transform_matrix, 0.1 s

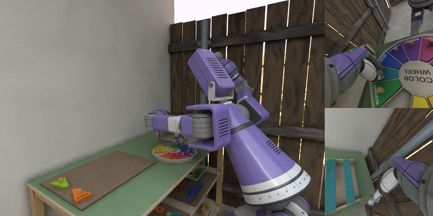R 474 -409 436, 0 0 -100, 87 -50 0, 96, tips 15 -12 123, 21 106 124, 4 106 125, -13 107 122. L 480 -107 40, 0 -3 -100, 68 74 -2, 8, tips 16 -35 125, 24 -58 126, 6 -57 126, -10 -40 63. Base. Camera -342 800 469, 74 -66 -14, -67 -74 -2
right matrix: 0.497 0.868 -0.001 0.474 0.868 -0.497 -0.002 -0.409 -0.003 0.000 -1.000 0.436; gripper: 0.096; thumb: 0.015 -0.012 0.123; index: 0.021 0.106 0.124; middle: 0.004 0.106 0.125; ring: -0.013 0.107 0.122
left matrix: -0.736 0.677 0.001 0.480 0.677 0.736 -0.029 -0.107 -0.021 -0.021 -1.000 0.040; gripper: 0.008; thumb: 0.016 -0.035 0.125; index: 0.024 -0.058 0.126; middle: 0.006 -0.057 0.126; ring: -0.010 -0.040 0.063
base: 0.000 0.000 0.000

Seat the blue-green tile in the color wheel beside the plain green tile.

right matrix: 0.497 0.868 -0.001 0.474 0.868 -0.497 -0.003 -0.409 -0.003 0.000 -1.000 0.436
left matrix: -0.736 0.677 0.001 0.480 0.676 0.736 -0.030 -0.107 -0.021 -0.021 -1.000 0.043; gripper: 0.011; thumb: 0.016 -0.034 0.125; index: 0.024 -0.060 0.126; middle: 0.006 -0.059 0.126
